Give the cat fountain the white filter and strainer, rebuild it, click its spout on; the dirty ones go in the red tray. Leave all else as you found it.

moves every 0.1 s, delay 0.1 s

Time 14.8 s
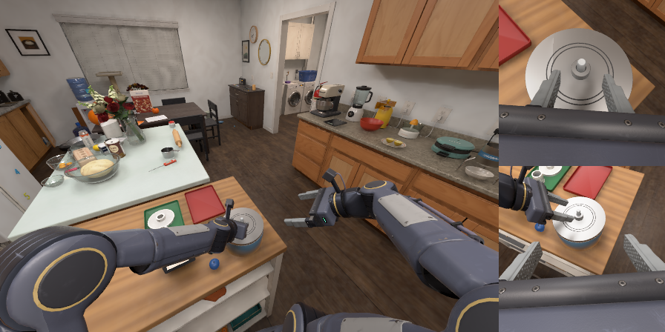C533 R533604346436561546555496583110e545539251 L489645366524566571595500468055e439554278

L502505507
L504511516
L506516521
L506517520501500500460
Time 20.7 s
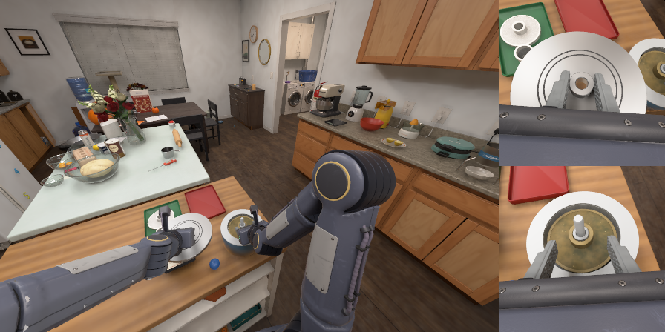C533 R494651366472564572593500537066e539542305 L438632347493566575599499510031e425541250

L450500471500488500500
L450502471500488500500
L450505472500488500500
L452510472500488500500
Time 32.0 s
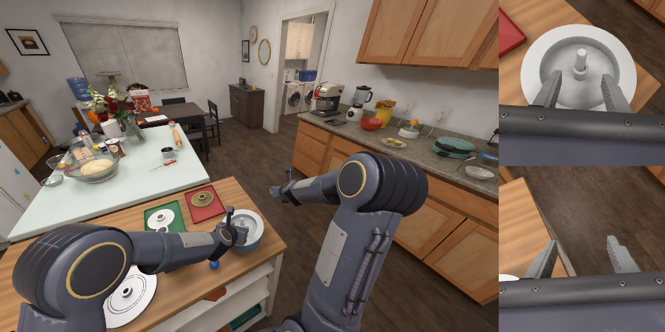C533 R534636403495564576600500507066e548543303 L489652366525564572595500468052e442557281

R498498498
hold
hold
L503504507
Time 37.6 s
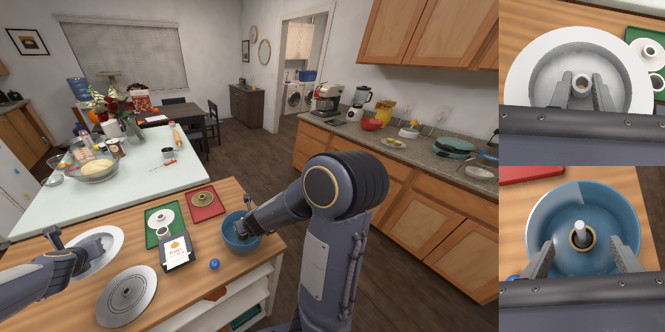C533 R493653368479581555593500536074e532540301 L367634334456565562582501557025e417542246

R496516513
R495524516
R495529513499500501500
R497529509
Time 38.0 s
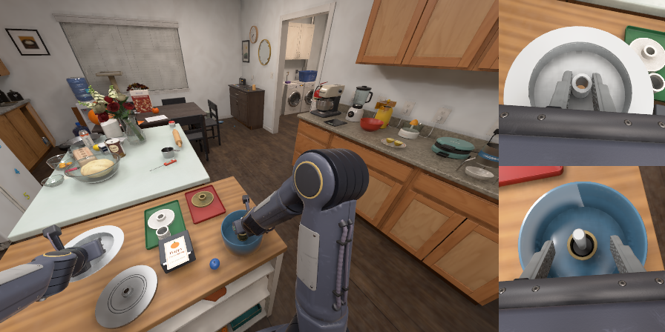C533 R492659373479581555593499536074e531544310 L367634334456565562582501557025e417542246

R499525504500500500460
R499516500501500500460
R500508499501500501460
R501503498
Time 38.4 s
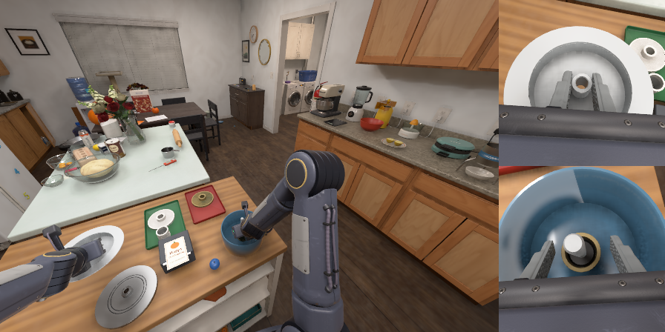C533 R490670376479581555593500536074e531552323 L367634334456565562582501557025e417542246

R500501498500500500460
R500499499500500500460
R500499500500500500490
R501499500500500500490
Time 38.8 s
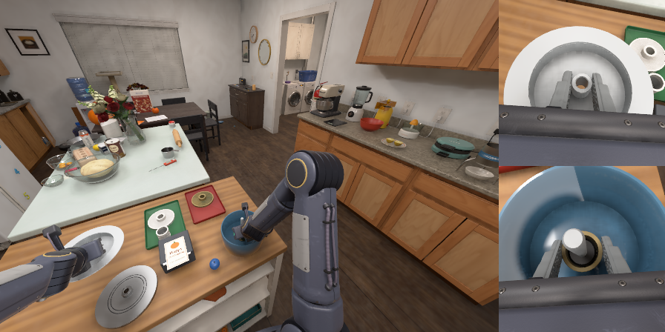C533 R490671375478581555593500536050e532553324 L367634334456565562582501557025e417542246

R501500499500500500490
hold
hold
R500499499
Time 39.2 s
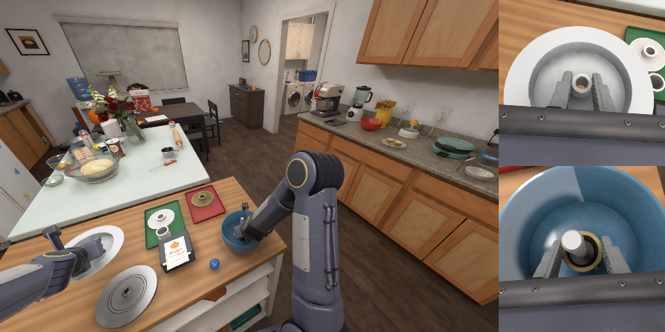C533 R491671376478581555593501536050e532553324 L367634334456565562582501557025e417542246

hold
hold
hold
R501487499
R501475499
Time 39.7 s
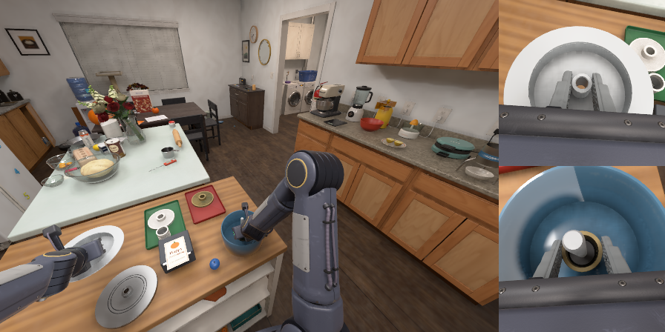C533 R490670375479581555593500536050e532551322 L367634334456565562582501557025e417542246

R501470499500500499500
R501473499
R500472499e491485470
R500473499e491487471
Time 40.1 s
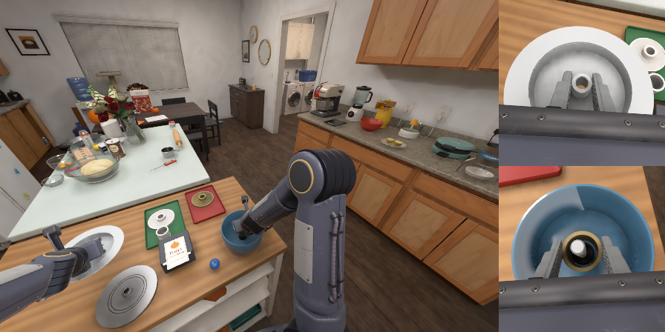C533 R491660375479581555593500536050e530545312 L367634334456565562582501557025e417542246

R500476500e504491480
R499479500e520496491
R501481499e526499495
R501482499
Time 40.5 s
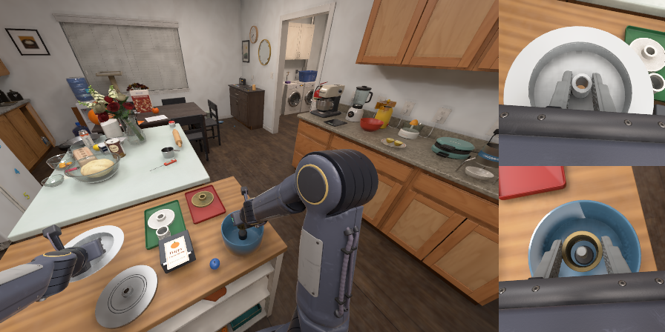C533 R490648376479581555593500536050e535541303 L367634334456565562582501557025e417542246

R501482499
R500478499
R500466499
R497462501
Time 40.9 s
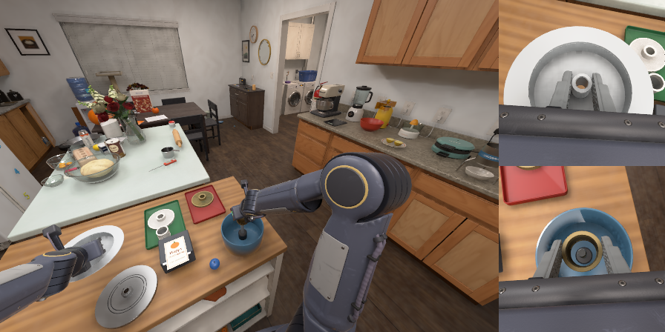C533 R490639376479581555593500536050e544540298 L367634334456565562582501557025e417542246

R488475508500498501500
R478495516500497500500
R469513523500497500500
R465522527500496500500
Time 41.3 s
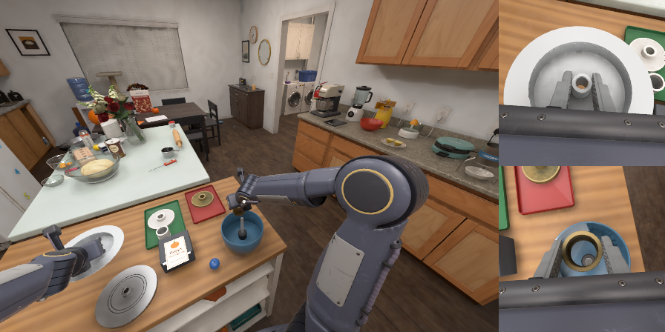C533 R485631380478581554592500538050e543541300 L367634334456565562582501557025e417542247

R463526528501496500500
R463526528501496501500
R464526527501496501500
R464526527501496501500
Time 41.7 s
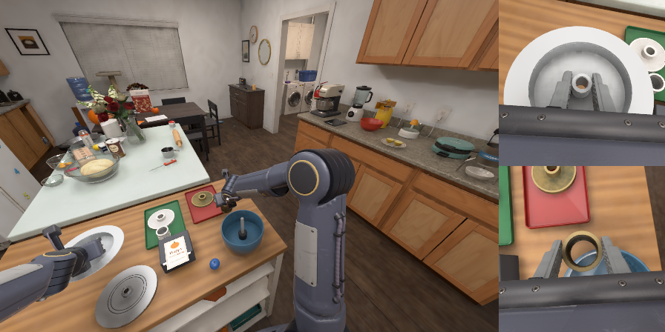C533 R470642392475581552590500543050e528547315 L367634334456565562582501557025e417542246

R463526527501495500500
R464525527500496500500
R464525528500496500500
R466526526501496501500e474537527
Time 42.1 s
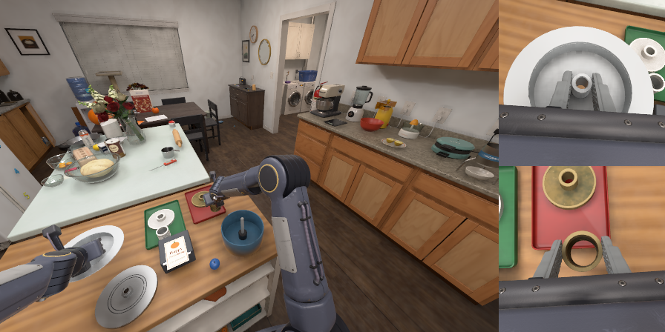C533 R455653404472582551587500549050e516559329 L367634334456565562582501557025e417542246

R474530520501497501500
R483531513501498500500
R492526506
R498519501
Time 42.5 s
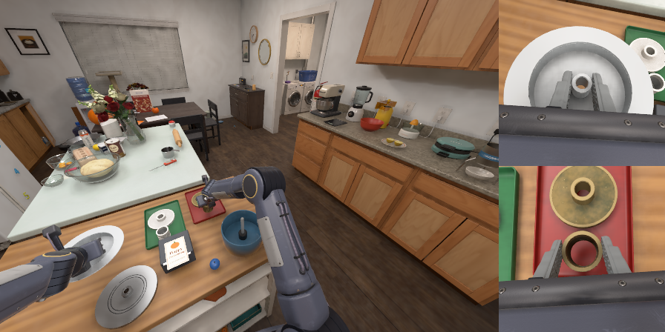C533 R442668413469581549585500553050e506575339 L367634334456565562582501557025e417542246

R501509499
R501502499
hold
hold
R501500499500500500524
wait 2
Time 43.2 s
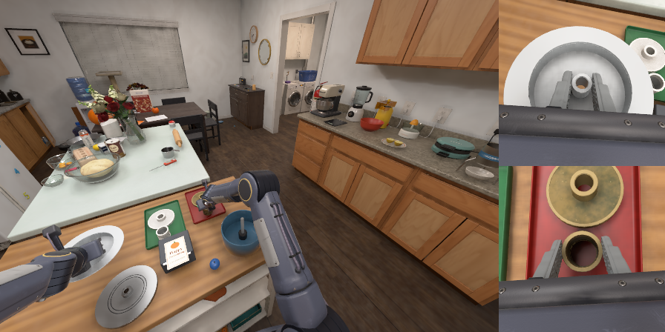C533 R442672414469581550585500553050e505576340 L367634334456565562582501557025e417542246

hold
hold
hold
R502496497
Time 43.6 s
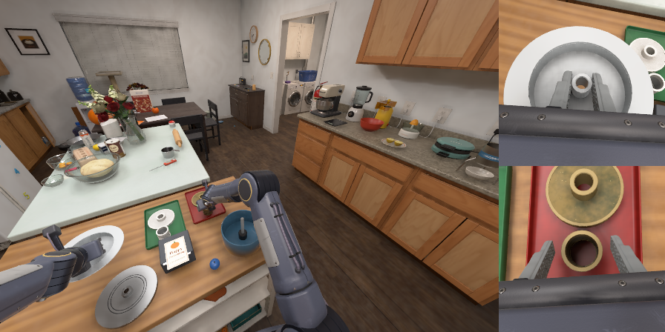C533 R442672414469581550585500553074e505576340 L367634334456565562582501557025e417542246

R506490491
R508483483
R506478475500498500500
R497480470500496500500
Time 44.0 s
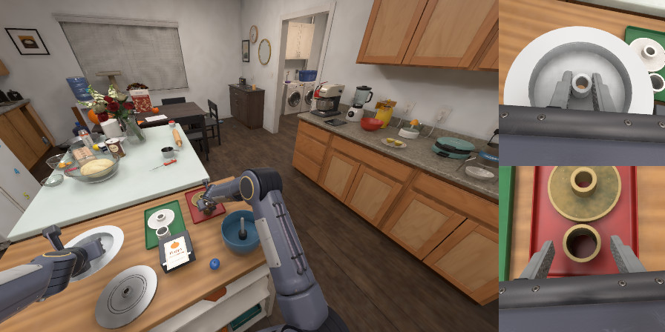C533 R445667409469581550585500553074e507569335 L367634334456565562582501557025e417542246

R480487468499494499500
R466494467499492499500
R460497466499491499500e481501492
R460498466499491499500e481502493
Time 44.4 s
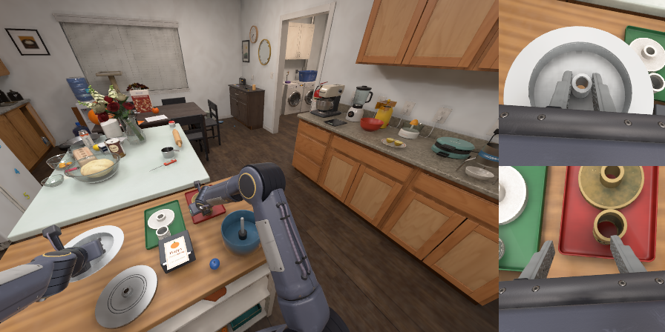C533 R436662397465582546580500560074e505565332 L367634334456565562582501557025e417542246

R459497466499490499500e482505495 Le501500502
R459497467499490499500e482507496
R459498466499490499500e482508496
R461497468499491500500e483509497
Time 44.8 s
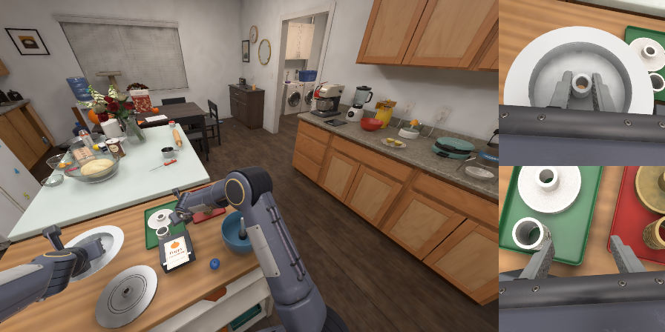C533 R416661382460583539569499572074e495567328 L367634334456565562582501557025e417542246

R470497475499493500500e486508498
R480498482499495500500e490506498
R490498491
R498499496500499500500
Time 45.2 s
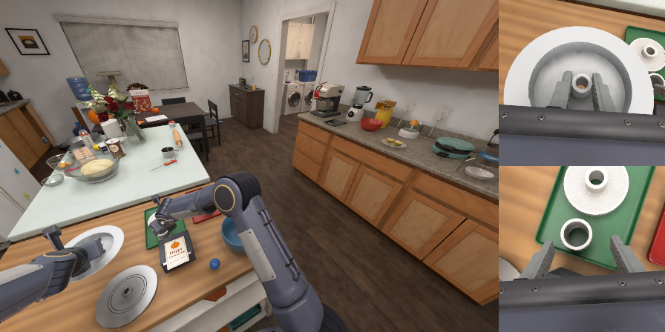C533 R404661372457584534562500578074e490569327 L368634334456565562582501557025e418542246

R501499500
hold
R500502501
R495509504
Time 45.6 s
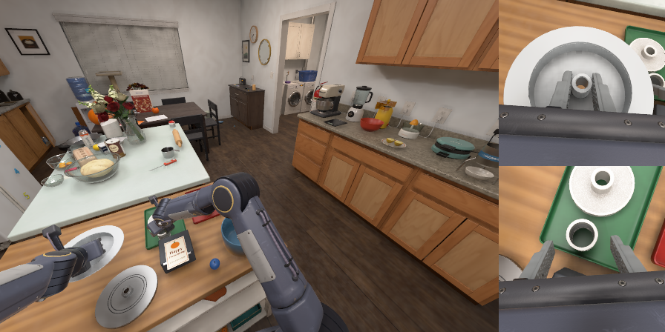C533 R404661372457584534562500579074e490569327 L367634334456565562582501557025e418542246

R491517508
R488522510
R489521509500500500460
R495514504500500500460
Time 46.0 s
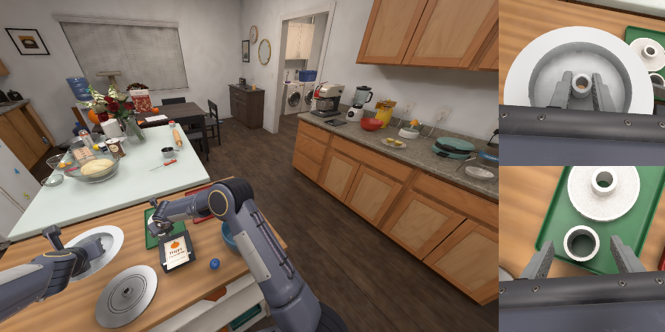C533 R400668375457584534562500579074e486576330 L367634334456565562582501557025e418542246

R499507501500500501460
hold
R502500499500500500460
R501499499500500500460
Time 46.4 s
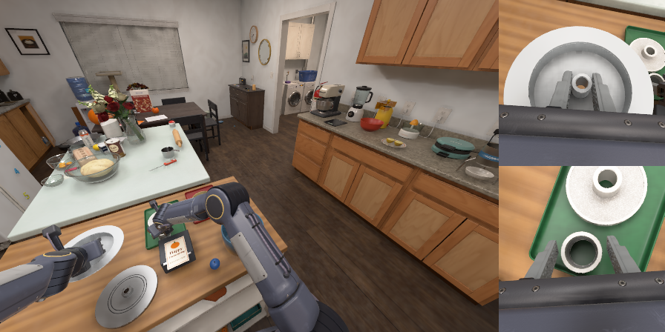C533 R398672377457584533562501579051e484580331 L367634334456565562582501557025e418542246

R501499499500500500490
R501499499500500500490
R501499499500500500490
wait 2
R501486500
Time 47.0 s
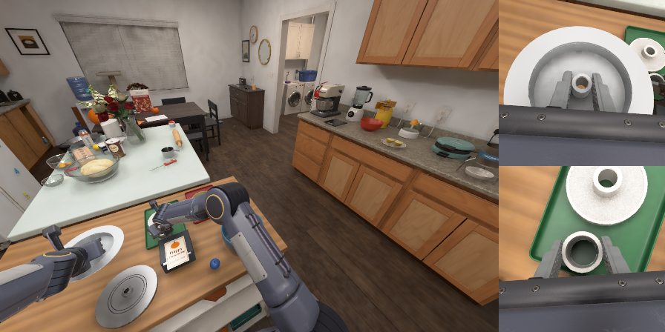C533 R398672377457584533562500579050e484580331 L367634334456565562582501557025e418542246

R503473500
R510460499501501500500
R520455499500503500500
R533461499500506500500e526467490
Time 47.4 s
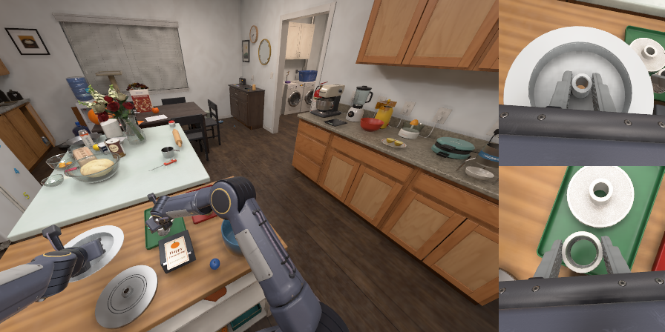C533 R402657376458584535563500577050e491571329 L368634334456565562582501557025e418542246

R546472500500508500500e529466487
R552481500500508500500e531469486
R554485500500509499500
R555486500499509499500
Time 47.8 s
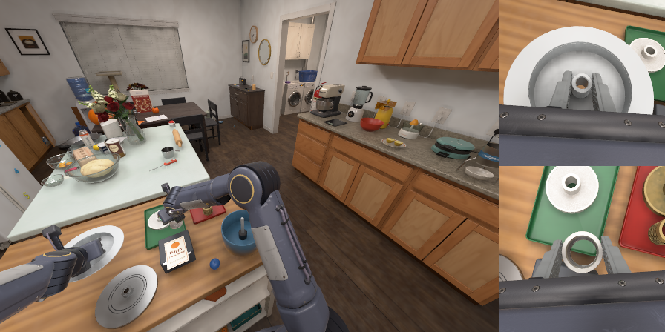C533 R420648376461583539571500570050e501560324 L367634334456565562582501557025e417542246

R556486500499509500500
R556486501500509500500
R555486500500509500500
R556486499500510499500
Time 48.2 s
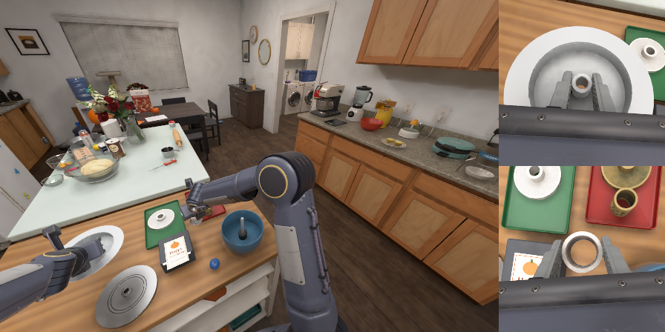C533 R443642376467584544580500560050e516550317 L367634334456565562582501557025e417542246

R555486499500510499500
R554486500500509499500
R554487500500509500500
R555486500500509500500
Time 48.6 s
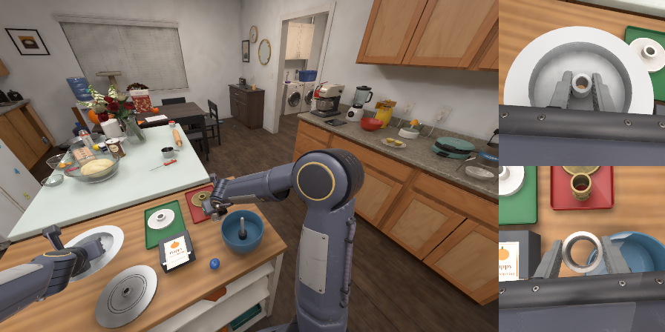C533 R466636376473584548587500549050e531543309 L367634334456565562582501557025e417542246

R554486499500509500500
R546492499500508500500
R537502499500506499500
R522521500500503499500
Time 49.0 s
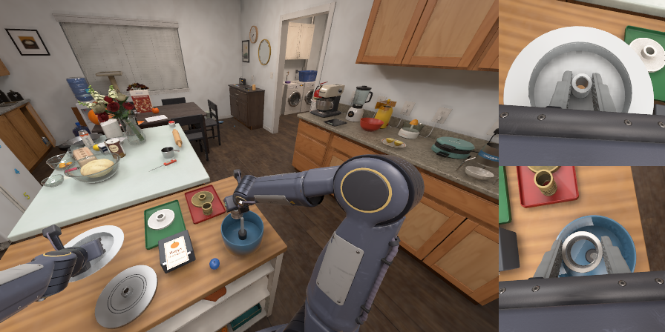C533 R487632376479584551593500538050e544541299 L367634334456565562582501557025e417542246

R508538500e479502516
R501549500500501500500
R499549499
R500538498
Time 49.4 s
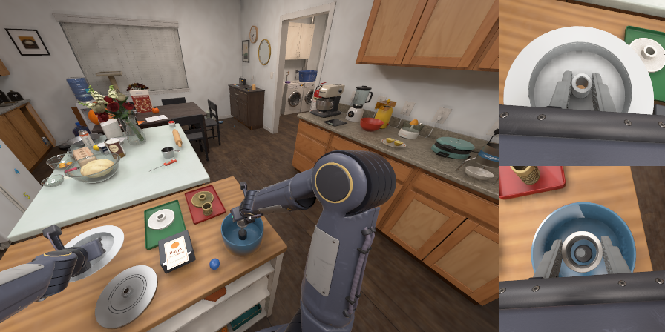C533 R491652376481584551593500536050e532542306 L367634334456565562582501557025e417542246

R501523496e467505508
R501516497500500500500e498508515
R501516499e512511523
R501516501e513512523
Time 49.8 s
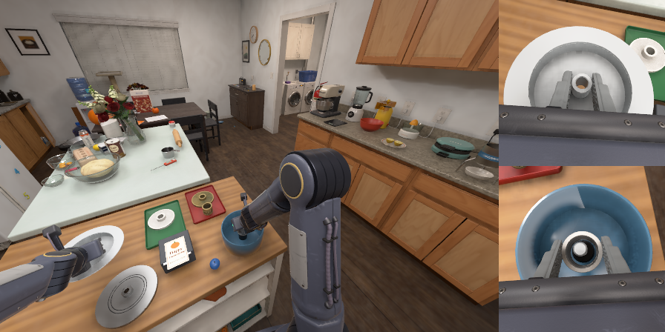C533 R491661375481584551593500536050e527545313 L367634334456565563582501557025e417542246

R500515500
R500516499
R501520500
R501515500
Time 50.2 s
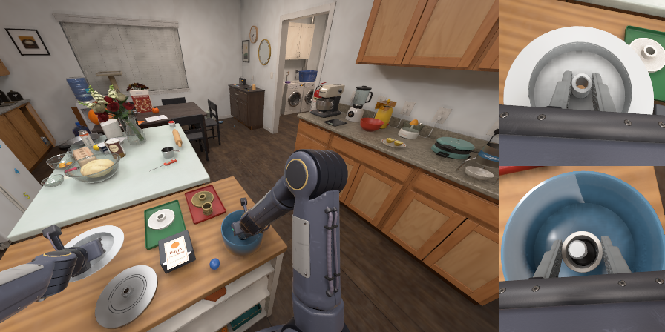C533 R490668375481584551593500536050e530549319 L367634334456565562582501557025e417542246

R501506499
R501501499
hold
R501499499500500500524
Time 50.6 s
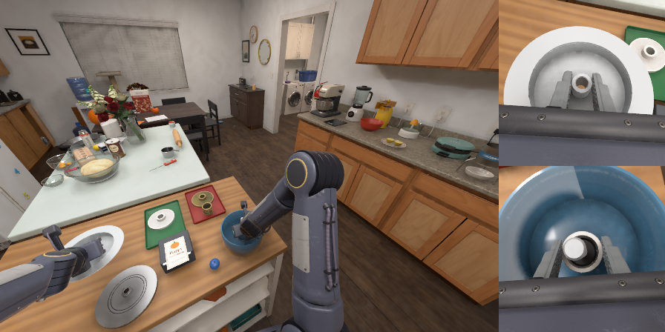C533 R490671376480584551593500536050e531552324 L367634334456565562582501557025e417542246

L508499502501502500500
L521499506501504500500
L535499511500507500500
L547499516500510500500
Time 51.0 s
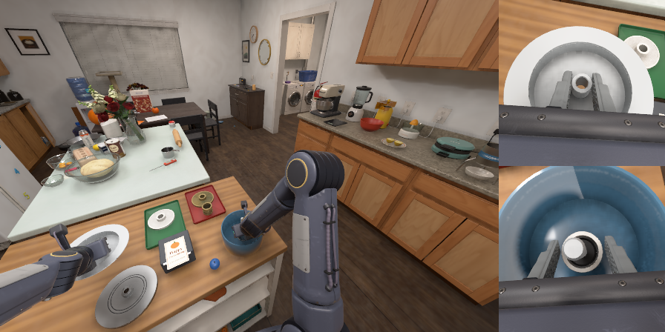C533 R491671376480584551593500536074e532552323 L375634337460564565585500552025e418541246

R501491499 L553500519500511500500e513498507
R501479499 L553500519500511500500e514499509
R501473499 L545499515500510500500e511499508
R500476499 L530499509500507499500e506500505
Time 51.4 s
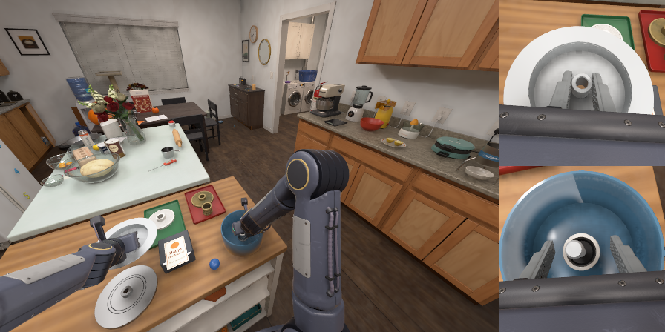C533 R491664375480584551593500536074e529547316 L397635344470564570592501538025e423541248

R500479500e484487475 L521499506500505499500e504500504
R500479501501500500500 L518500506500504500500e504501504
R500479500e511493487 L519499505500504500500e504500504
R502480500 L520499506501505500500e504500504
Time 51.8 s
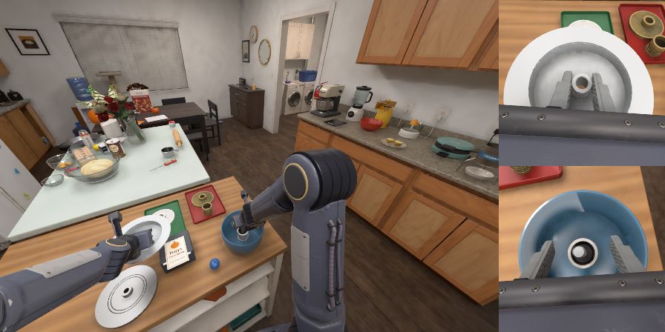C533 R491655376480583551593500536074e528543307 L405635347476565572595500532025e425541250

R510472505501502500500 L531499510501507500500e508501507
R520461512503504501500 L545500515500510500500e513502511
R533464519506506501500 L554499518500511500500e516502514
R542476526508508501500 L554499518500511500500
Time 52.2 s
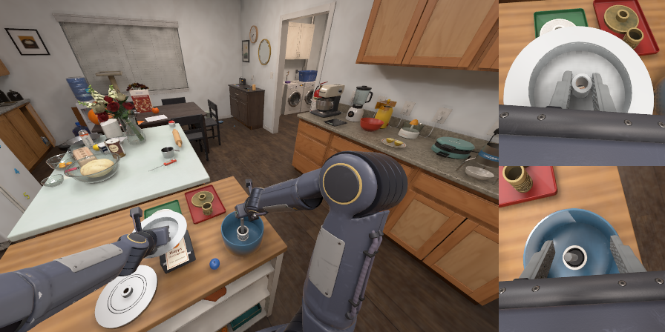C533 R496642380481582555595500532074e540541302 L419635352484565575598500521025e428541253

R547486531510509502500 L555500518500512500500
R547493531510510502500 L552499517500512500500
R540495526508508502500 L544499513501510500500
R531496520506506502500 L535499510501508500500
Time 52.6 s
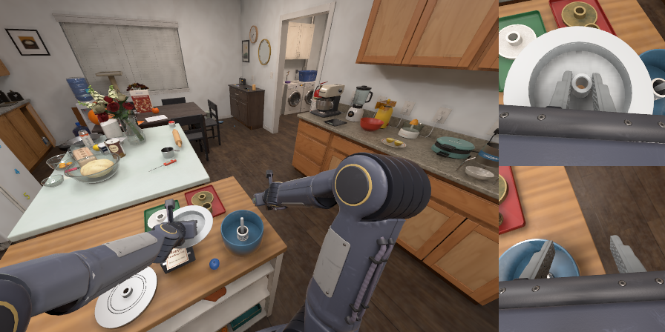C533 R516638392488573567598499519074e544541299 L443635360496565576600500504025e436542258

R527496516506505501500 L528498509500507500500
R526496515506505501500 L529499509500507500500
R527495516506506501500 L539499511500508499500
R526495516506506501500 L549499515501510499500
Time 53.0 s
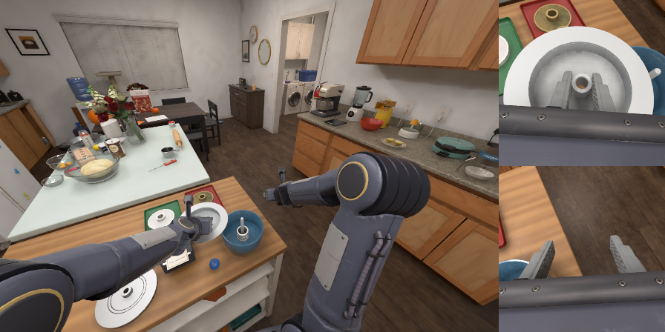C533 R530636401493567574600500510074e549543302 L459635365506565576600500492025e445544263

R515497509504503501500 L553499517501511500500
L552499516500512500500
L552499515500512500500
L548500514501510500500
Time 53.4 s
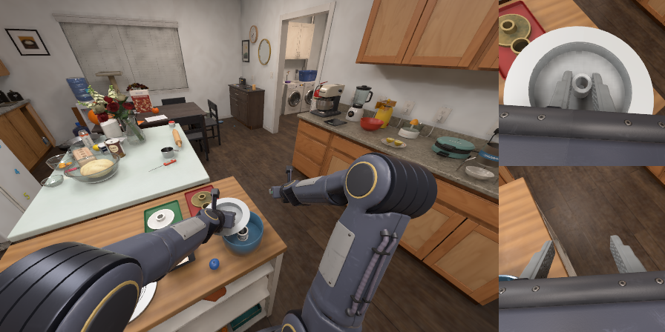C533 R534636403494564576600500507074e552544303 L479636371518565574597500477025e455548267

L534506510501507500500
L519511505500504500500
R499499499 L506509502
hold
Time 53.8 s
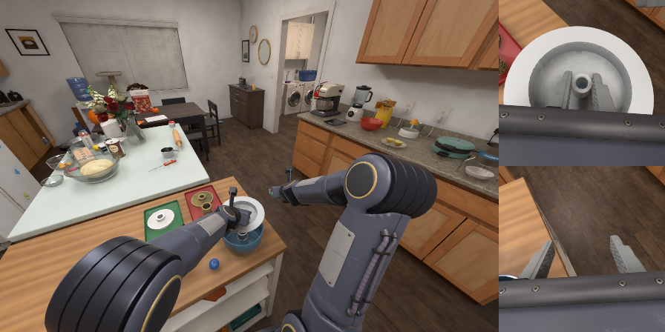C533 R534636403494564576600500507074e551544303 L492639375524565572595500468025e464553271

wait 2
L500499498
hold
R499498498
hold
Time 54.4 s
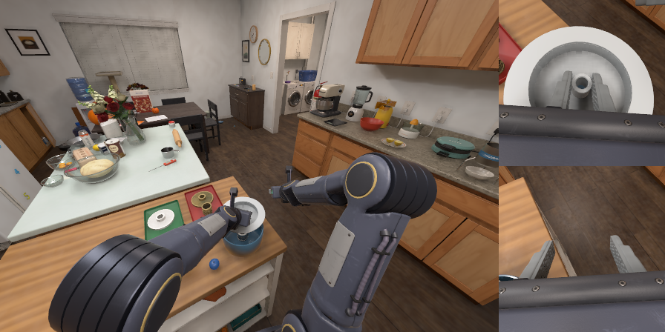C533 R534636403494564576600500507074e551544303 L492640375524565572595500468025e463553272

hold
R499499499
hold
hold
L498505499
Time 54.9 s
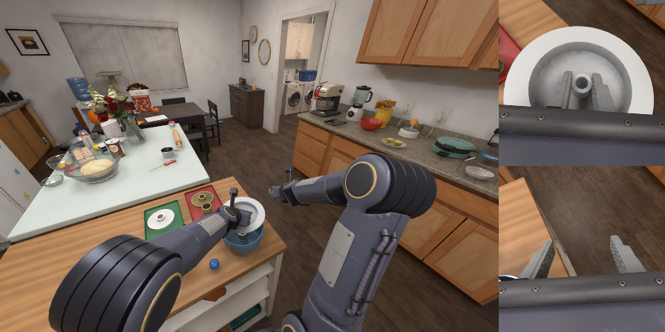C533 R534636403494564576600500507074e551544303 L492640375524565572595500468025e463553272

L497512499
L498521499
L499526499e466515526
L499532498e466521529
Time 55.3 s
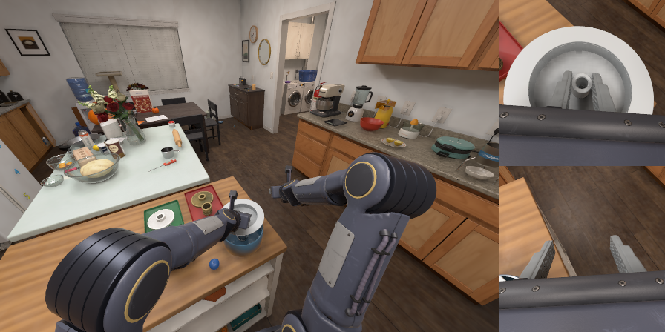C533 R534636403494564576600500507074e551544303 L491645376524565572595500469025e456555278

L500532498e471524527
L500526499e479521522
L500517499e489514514
L500508498e495508507
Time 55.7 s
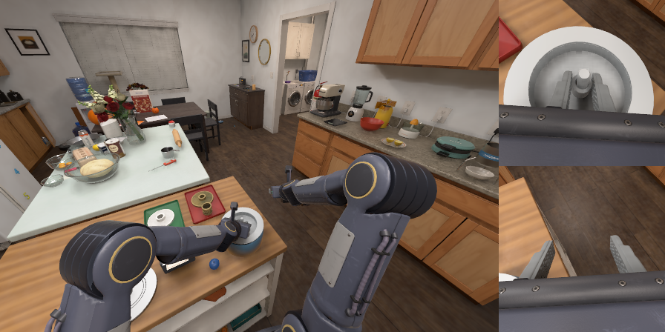C533 R534636403494564576600500507074e552544303 L491658375524565572595500469025e445564288

Le498503502
hold
hold
hold
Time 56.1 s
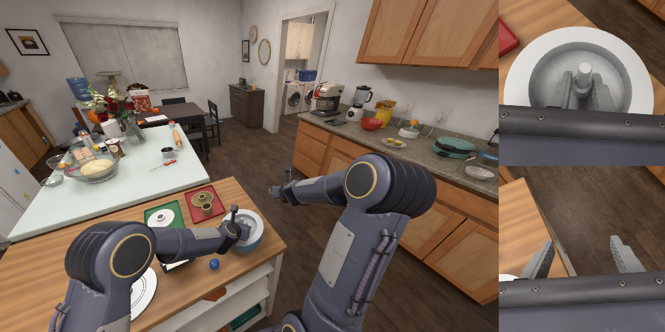C533 R534636403494564576600500507074e551544303 L491660375524565572595500469025e443566290

hold
L499499499
L498500498
hold
hold
L500499499
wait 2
L499499498
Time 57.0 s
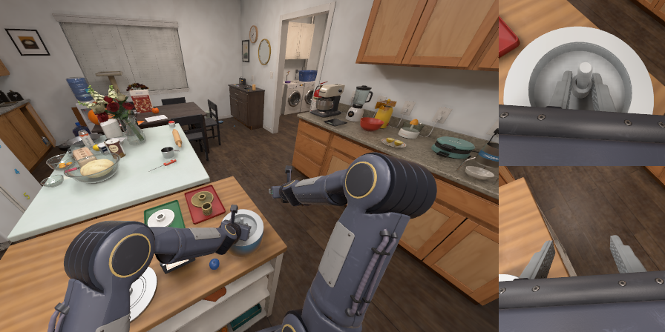C533 R534636403494564576600500507074e551544303 L491660375524565572595500468025e443566290

R499499498500500500492 L499499498500500500527
R489501497500499500500
R476504497500497500500
R462507496500494500500
R452509495500492500500
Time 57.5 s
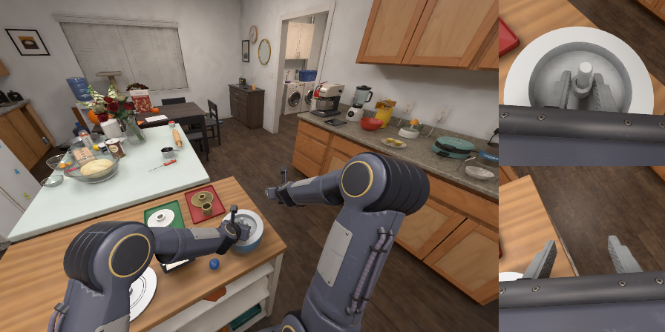C533 R527637403492564576599500510066e550544305 L491660375524565572595500468036e443566290

R446510495500492500500 L498493492
R445510495500492500500 L494486483500500500504
R445510494500491500500 L485480473500498500500
R446510494500491500500 L477480466500496500500
